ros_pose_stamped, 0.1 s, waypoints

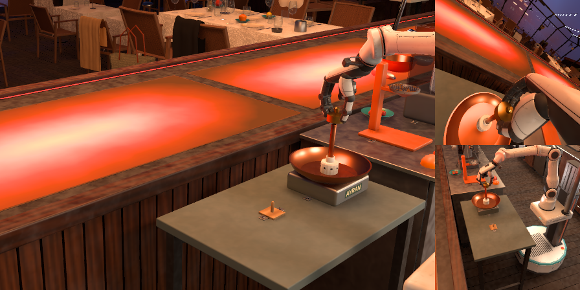R 622 -202 1090, 0 0 -100, 94 -34 0, 47, tips 21 31 176, 33 99 178, 9 100 178, -14 60 80, -31 60 72. Base. Camera -265 1470 1673, 59 -72 -36, -76 -65 3
pose: {position: {x: 0.6220, y: -0.2020, z: 1.0900}, orientation: {x: 0.818, y: 0.575, z: 0.001, w: 0.001}}
gripper: {position: 0.0467}
thumb: {thumb_x: 0.0215, thumb_y: 0.0314, thumb_z: 0.1763}
index: {index_x: 0.0334, index_y: 0.0989, index_z: 0.1777}
middle: {middle_x: 0.0089, middle_y: 0.0999, middle_z: 0.1775}
ring: {ring_x: -0.0145, ring_y: 0.0601, ring_z: 0.0795}
little: {little_x: -0.0314, little_y: 0.0596, little_z: 0.0720}
base: {forward: 0.0000, left: 0.0000, turn_left: 0.000}

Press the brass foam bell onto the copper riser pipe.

pose: {position: {x: 0.6220, y: -0.2022, z: 1.0903}, orientation: {x: 0.818, y: 0.575, z: 0.002, w: 0.001}}
gripper: {position: 0.0324}
thumb: {thumb_x: 0.0237, thumb_y: 0.0561, thumb_z: 0.1706}
index: {index_x: 0.0327, index_y: 0.0874, index_z: 0.1751}
middle: {middle_x: 0.0082, middle_y: 0.0883, middle_z: 0.1746}
ring: {ring_x: -0.0148, ring_y: 0.0604, ring_z: 0.0793}
little: {little_x: -0.0308, little_y: 0.0596, little_z: 0.0718}
base: {forward: 0.0001, left: -0.0002, turn_left: 0.000}
